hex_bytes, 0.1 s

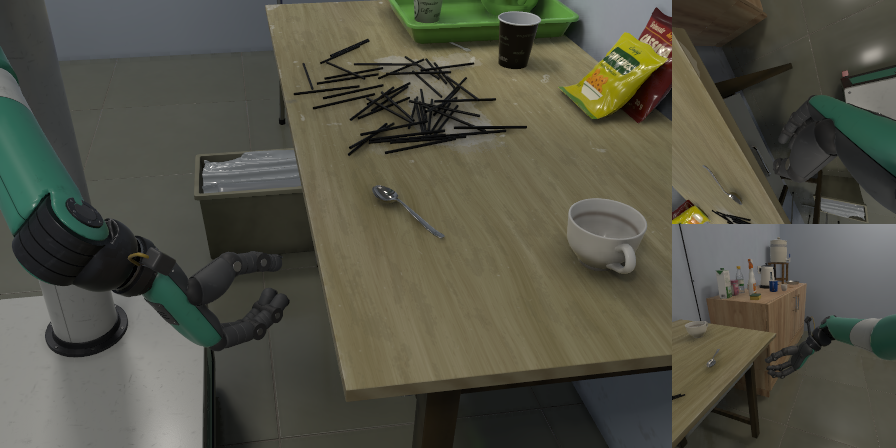R -81 549 677, 72 13 68, 4 97 -23, 29, tips 22 33 153, 30 83 154, 6 83 154. Camera 1255, 0 56 83, 100 0 0

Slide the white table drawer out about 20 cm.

7578858798DF8C886CBF9800800800800800800800800800
